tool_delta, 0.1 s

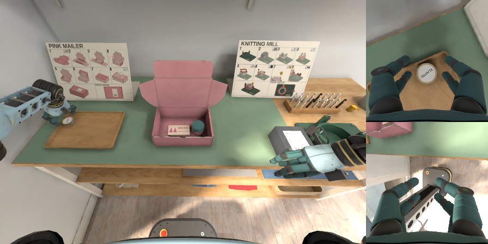R 300 421 159, -53 85 7, 85 53 5, 30, tips 19 -23 131, 19 23 131, -19 23 131, -19 -23 131. L -599 524 462, -45 87 20, 41 0 91, 66, tips 19 41 131, 19 -41 131, -19 -41 131, -19 41 131. Base. Head 0 51. Camera 1372, 0 78 63, 100 0 0

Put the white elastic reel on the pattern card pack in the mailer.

R500500500i500501500m500500500r500501500 L490501516500500500501t500500500i500499500m500500500r500500500 B500500500
